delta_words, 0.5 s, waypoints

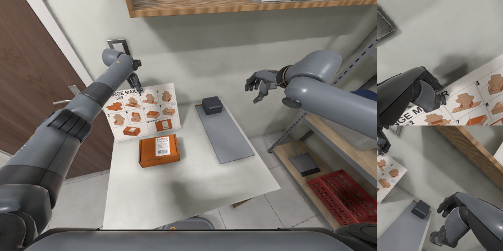R 264 324 442, -4 98 20, -18 -21 96, 48, tips 17 14 124, 26 79 125, 6 79 125, -15 79 121. L -286 445 641, 21 97 -15, 28 -20 -94, 0, tips 16 -39 123, 24 -53 125, 6 -53 124, -13 -54 120. Base. Head 0 50. Camera 1498, 0 77 64, 100 0 0

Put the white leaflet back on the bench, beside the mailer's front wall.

R right 0 open 1t500500500m500501500r500500500 L right 17 up 39 near 64 tipaway 2 tipleft 1t506470485i498520490m500507496r500504498 B500500500 E499500
